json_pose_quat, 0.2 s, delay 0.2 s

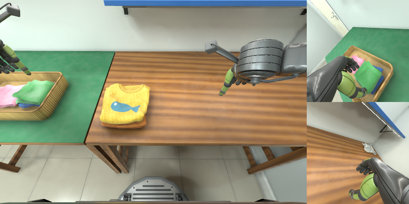R 436 -263 154, 13 -1 -99, 76 -64 10, 60, tips 15 9 124, 21 84 125, 4 84 125, -12 85 122, -27 87 109. L 493 494 183, 5 -7 -100, -41 -91 4, 63, tips 15 -8 125, 21 -85 125, 4 -86 125, -12 -86 122, -27 -88 109. Base. Head 0 52. Camera 97 1 487, 62 0 -78, 0 -100 0
{"right": {"position": [0.436, -0.263, 0.154], "rotation": [0.031, 0.903, 0.425, 0.056], "gripper": 0.060, "thumb": [0.015, 0.009, 0.124], "index": [0.021, 0.084, 0.125], "middle": [0.004, 0.084, 0.125], "ring": [-0.012, 0.085, 0.122], "little": [-0.027, 0.087, 0.109]}, "left": {"position": [0.493, 0.494, 0.183], "rotation": [0.027, 0.977, -0.208, 0.032], "gripper": 0.063, "thumb": [0.015, -0.008, 0.125], "index": [0.021, -0.085, 0.125], "middle": [0.004, -0.086, 0.125], "ring": [-0.012, -0.086, 0.122], "little": [-0.027, -0.088, 0.109]}, "base": [0.000, 0.000, 0.000], "head": [-0.001, 0.899]}

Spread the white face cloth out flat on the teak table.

{"right": {"gripper": 0.061, "thumb": [0.015, 0.008, 0.124], "ring": [-0.013, 0.085, 0.121]}, "left": {"position": [0.480, 0.438, 0.189], "rotation": [0.011, 0.939, -0.341, 0.037], "gripper": 0.062, "index": [0.021, -0.086, 0.125]}, "head": [0.001, 0.899]}
